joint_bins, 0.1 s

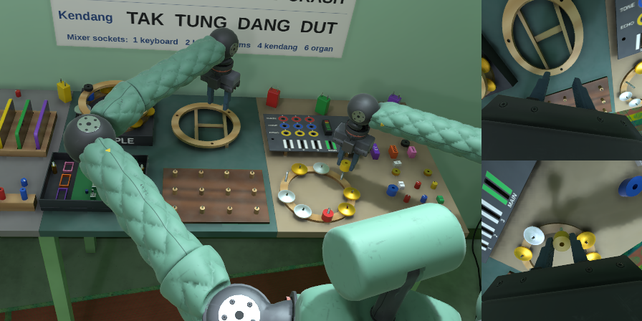R joints 99 30 -97 99 -83 87 -85, 778 -33 68, 0 0 -100, -45 -89 0, 30. L joints 105 50 -98 85 99 -94 10, 877 380 156, 0 0 -100, -41 -91 0, 44. Torso joints 512. Base. Camera -487 271 1166, 74 1 -67, 10 -99 10

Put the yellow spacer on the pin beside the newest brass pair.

128 128 128 128 128 128 128 52 128 128 128 128 128 128 128 102 128 128 128 128
